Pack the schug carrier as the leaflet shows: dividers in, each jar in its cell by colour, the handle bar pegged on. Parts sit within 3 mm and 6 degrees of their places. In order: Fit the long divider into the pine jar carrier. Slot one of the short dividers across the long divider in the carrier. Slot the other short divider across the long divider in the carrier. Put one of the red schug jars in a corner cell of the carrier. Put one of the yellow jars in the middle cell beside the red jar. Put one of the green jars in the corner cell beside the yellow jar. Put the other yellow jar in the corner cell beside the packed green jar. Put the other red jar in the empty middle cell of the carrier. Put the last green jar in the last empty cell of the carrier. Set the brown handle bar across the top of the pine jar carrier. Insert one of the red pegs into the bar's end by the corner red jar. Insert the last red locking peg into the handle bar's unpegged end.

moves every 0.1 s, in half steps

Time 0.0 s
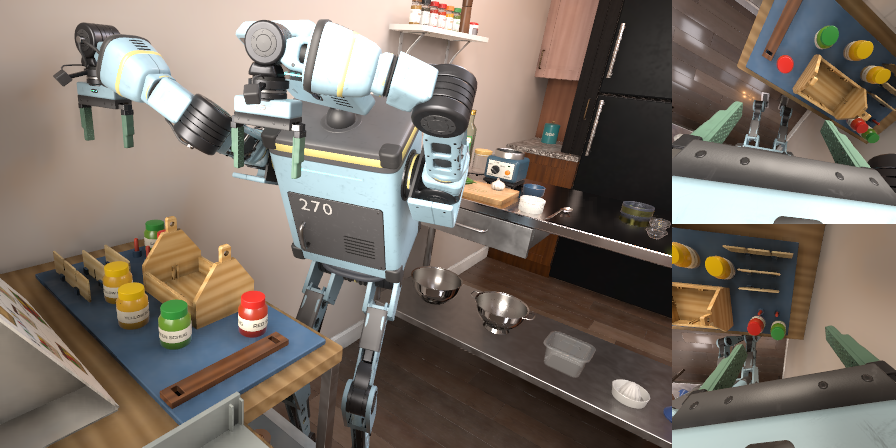C520 R373558509501600501408500539110e435538482 L471554451500600501408500539110e546515446

hold
B499502504
B496506513
B493511525
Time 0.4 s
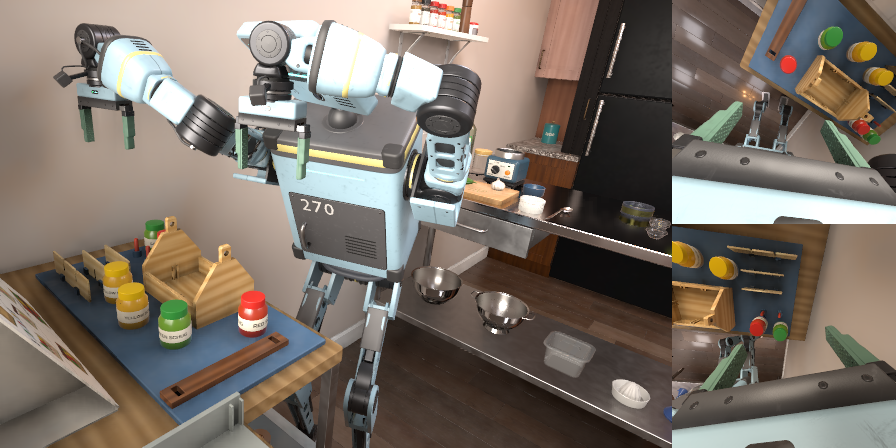C520 R375559506501600501407501537110e437538481 L474554450501600501407500537110e548515447

B489517538
B485522550
B482525559
B480528566
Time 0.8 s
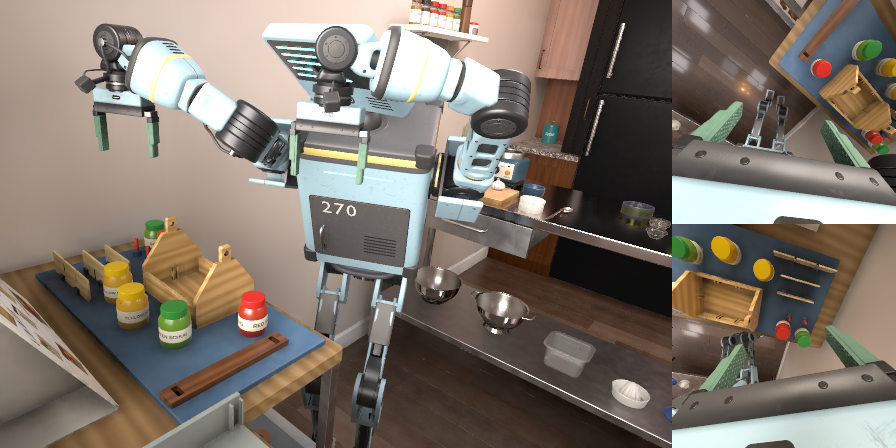C520 R396558487501600501402500522110e458538473 L503554447500600501402500522110e573515455

B478531571
B476532575
B476532576
B477532575
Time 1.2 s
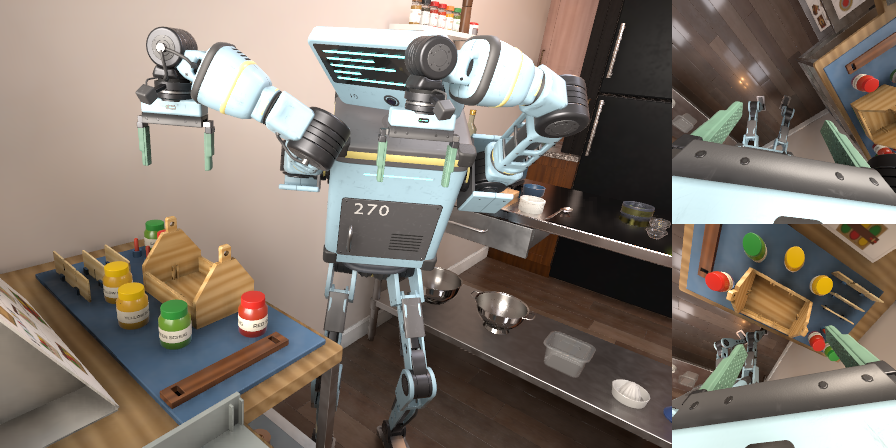C520 R430558466500600501400500499110e493539466 L543554452500600501400500499110e609515475

B478531571
B480528565
B483524557
B486520548
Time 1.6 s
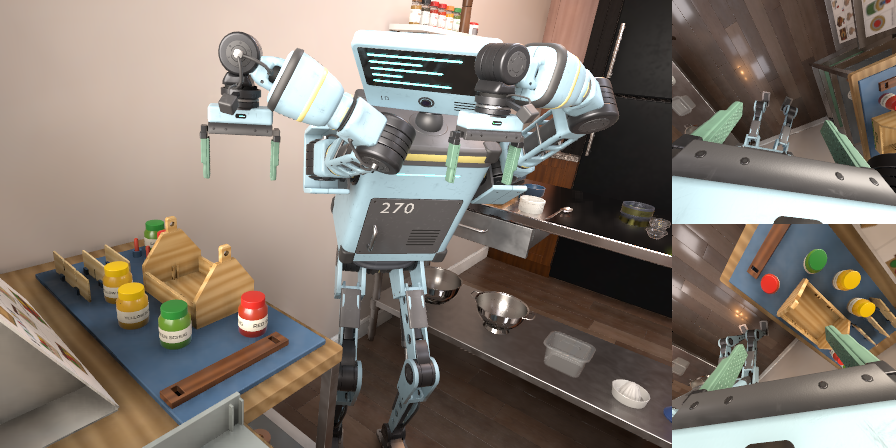C520 R462558455500600501402500480110e525539467 L575554462500600501402500480110e637515499

B489516537
B493511525
B497505512
hold
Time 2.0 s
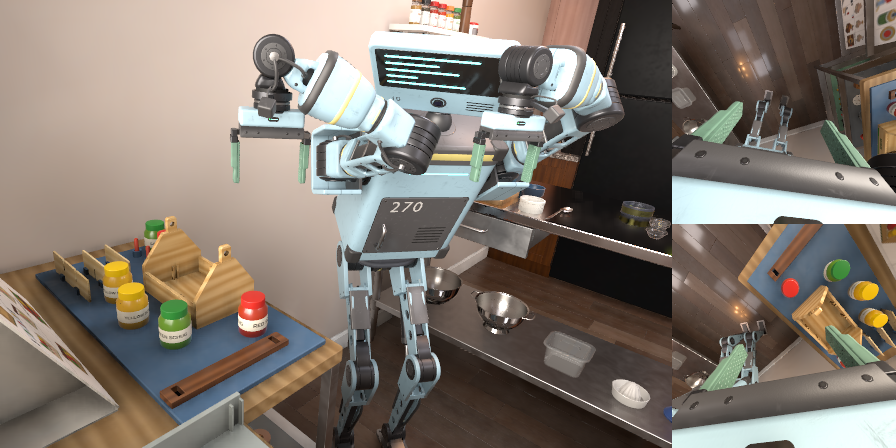C520 R473558453500600501403500474110e538539469 L585554467500600501403500474110e647515510

hold
hold
hold
hold
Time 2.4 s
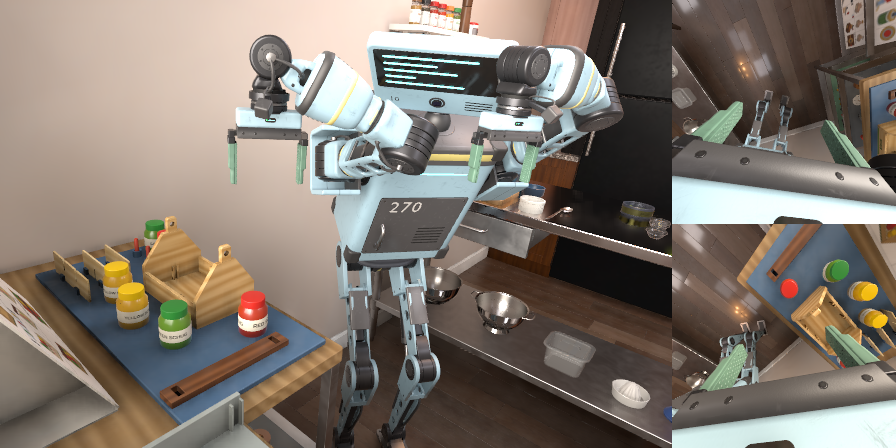C520 R472558452500600501403500474110e537538469 L585554467500600501403500474110e646515509

hold
hold
R478506503500498500460e492488501 L510500511
R454514509500496500460e475468502 L523500524
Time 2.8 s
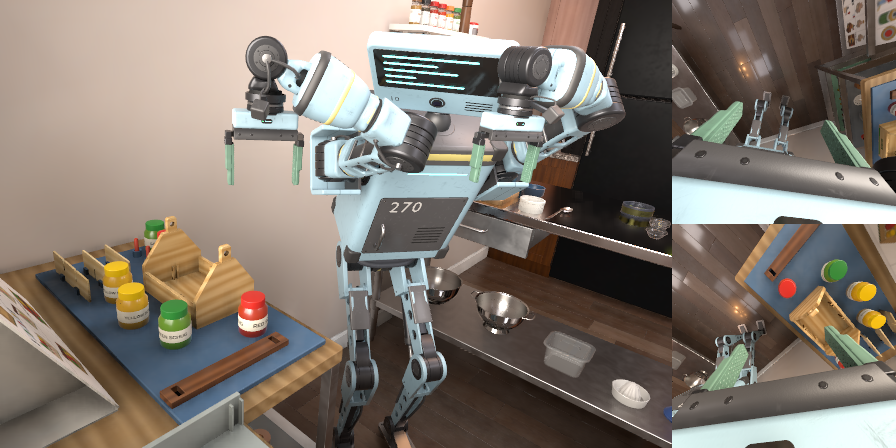C520 R469559453500600501404500473100e537537469 L586554468500600501403500474110e648515510

R433526514500492500460e464452506 L531500536
R418536514500490500460e453450505 L534500539
R410542515500488500460e439466495 L527500531
R408544515500486500461e430488485 L516500518
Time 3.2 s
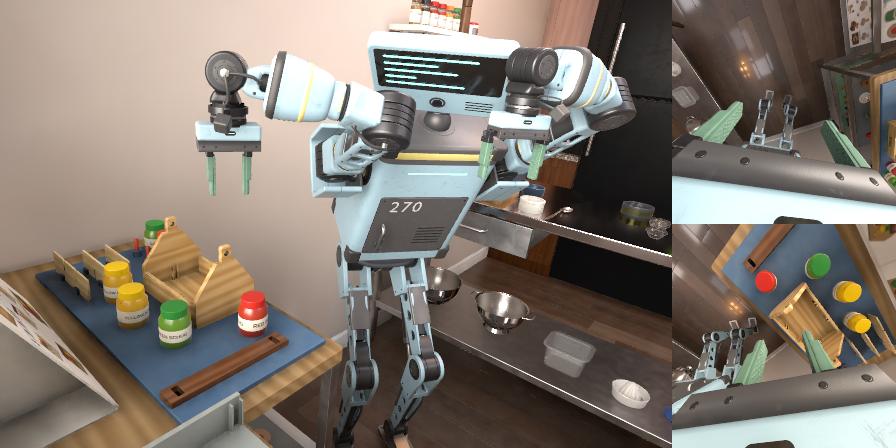C520 R451567456501600501406501466043e526528469 L592554476500600500403500474110e656514514

R406548516501486502500e427500482 L508500506
R408548515499486503500 L503500501
R408546515498484501500
R409546517500484500500
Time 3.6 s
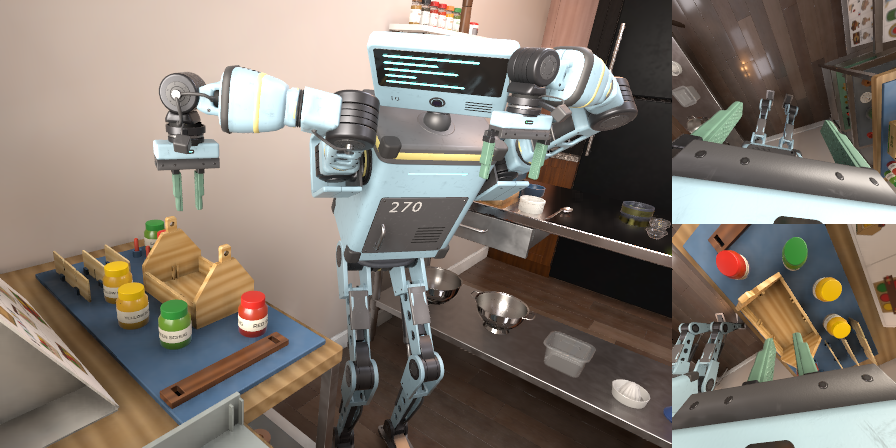C520 R431577459501600501411501455025e509529466 L593554476500600501403500474110e658514515

R409546517501484502500
R410548515499484503500
R410548515499482503500
R409546517500482500500
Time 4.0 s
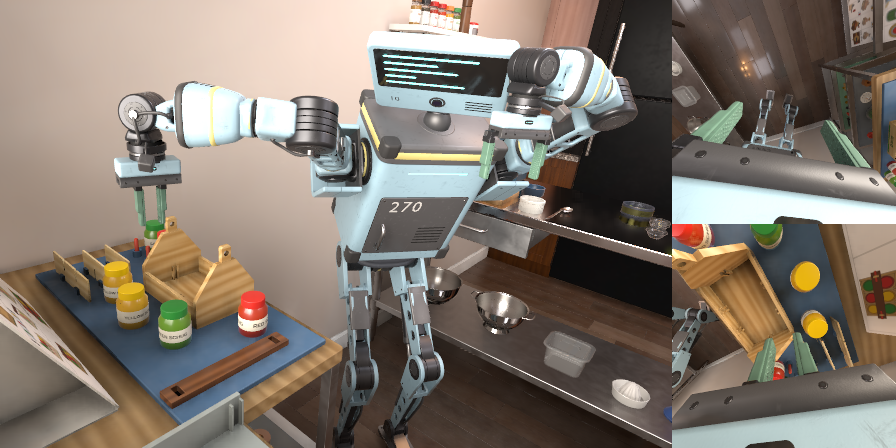C520 R414586462500600501416501445025e490532465 L593554476500600501403500474110e658514515

R409546517500484500500
R411548517499484503500e412520520
R410548515499484503500e412524527
R410546515500486500500e410530534
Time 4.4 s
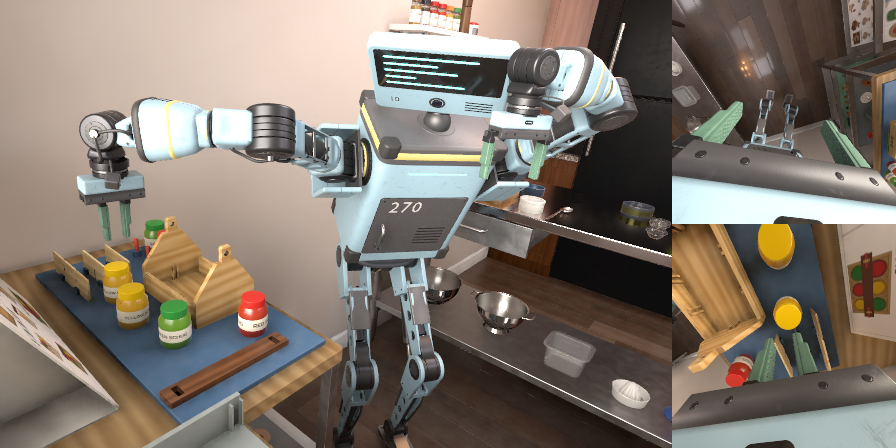C520 R391598465500600501425501434025e470538469 L593554476500600501403500474110e658515515

R411546517500486500500
R411546517498486501500
R415544515499490503500
R424540512499492503500
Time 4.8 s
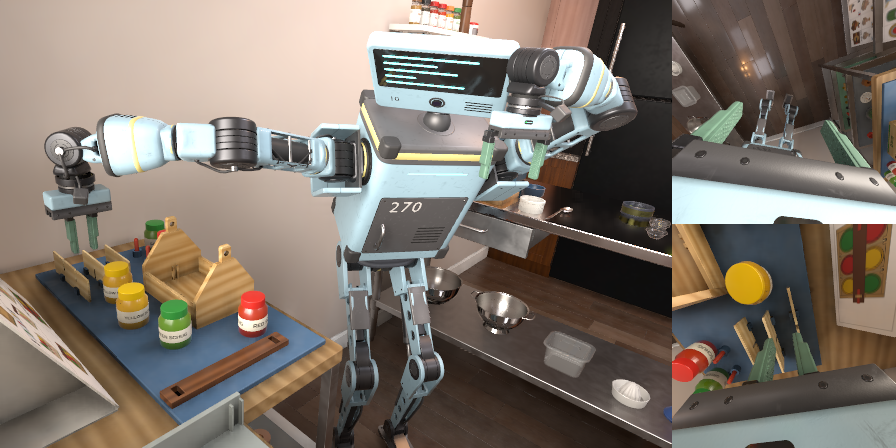C520 R372608469500600501431501427025e450546479 L593554476500600501403500474110e658514515

R442530509498494501500
R462520506500496500500
R482510502
R494502500
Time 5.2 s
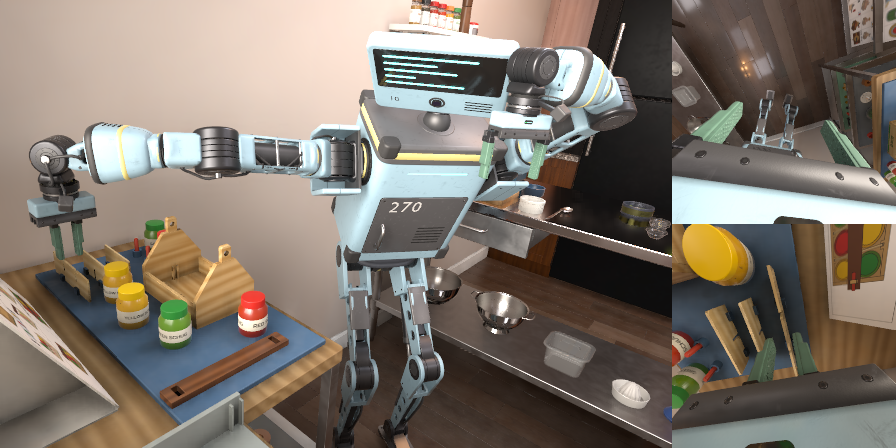C520 R365612470500600501433501426025e439553488 L593554476500600501403500474110e658514515

hold
hold
hold
R499516496
R498534494
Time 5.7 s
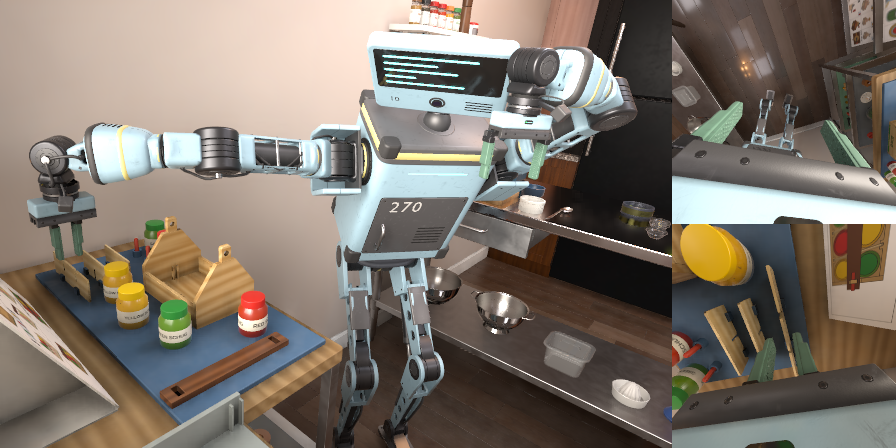C520 R365613470500600501433501426025e439554488 L593554476500600501403500474110e658514515

R497540497
R497538499
R500526500
R500514500
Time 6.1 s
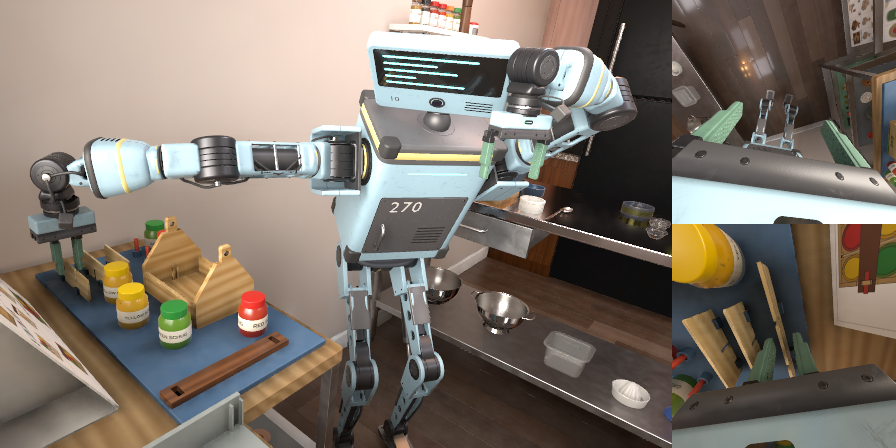C520 R364621469500600501433501426025e438558488 L593554476500600501403500474110e658514515

hold
R500502500
R500500500500500500475
hold
hold
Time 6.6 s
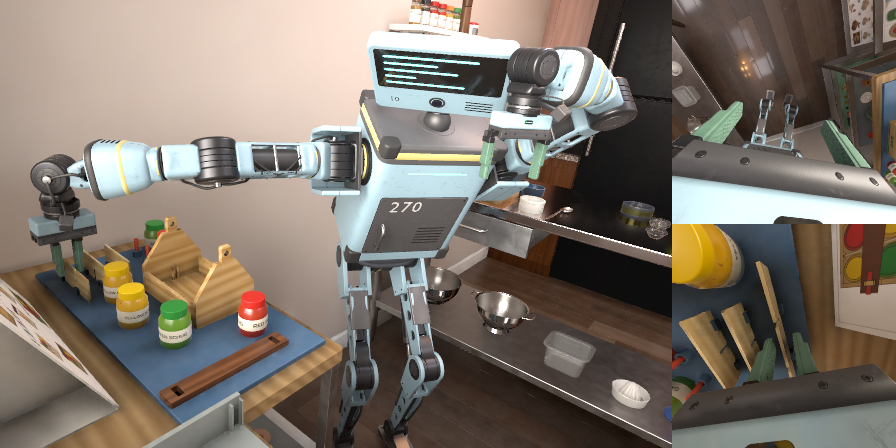C520 R364621469500600501433501426025e438558488 L593554476500600501403500474110e658514515

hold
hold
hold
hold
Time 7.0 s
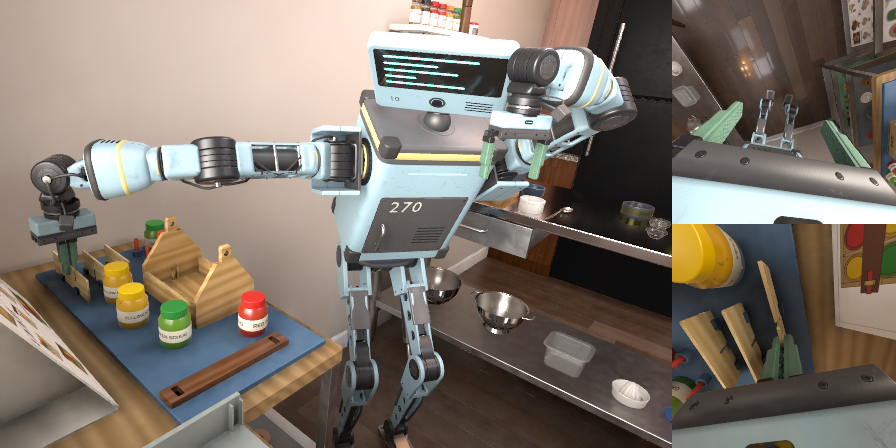C520 R364621469500600501433501426003e438558488 L593554476500600501403500474110e658514515

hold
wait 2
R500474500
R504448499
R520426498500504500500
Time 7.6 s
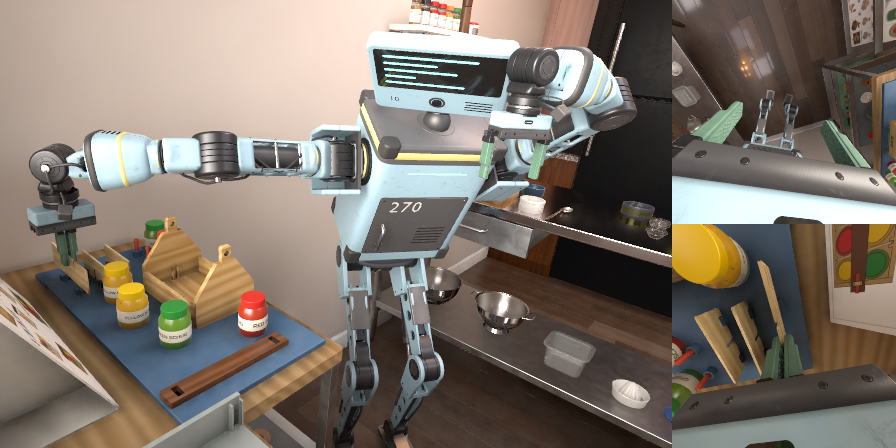C520 R365614469500600501433501426004e439556488 L593554476500600501403500474110e658514515

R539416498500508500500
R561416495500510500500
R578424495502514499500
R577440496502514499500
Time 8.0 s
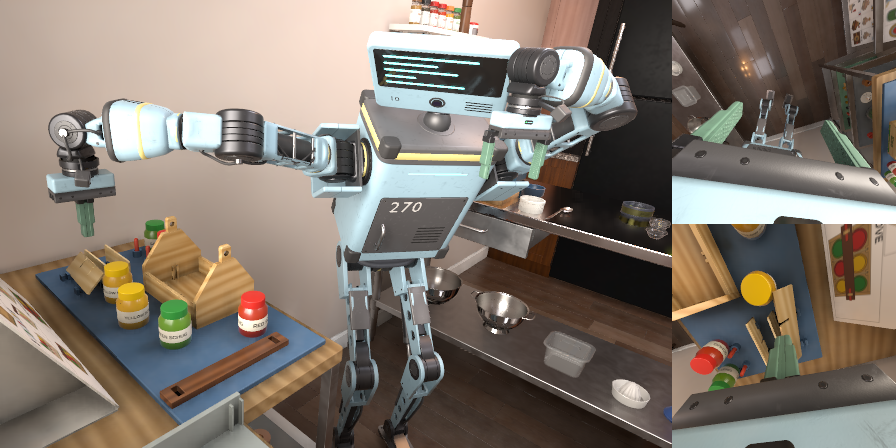C520 R379596468500600500427500432000e453542478 L593554476500600501403500474110e657514515

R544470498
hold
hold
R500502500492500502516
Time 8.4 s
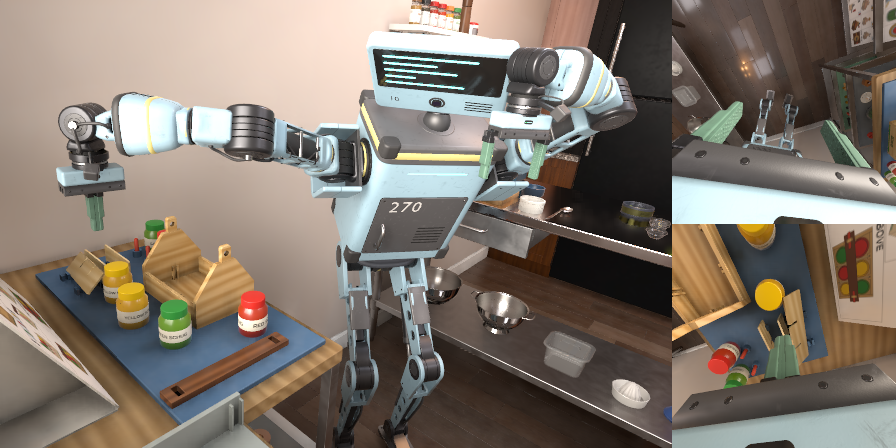C520 R382594468500600500425500434000e459539475 L593554476500600501403500474110e658514515

R506502498485500505500
R508510498478500509500
R506520498472498511500
R506524500470498512500
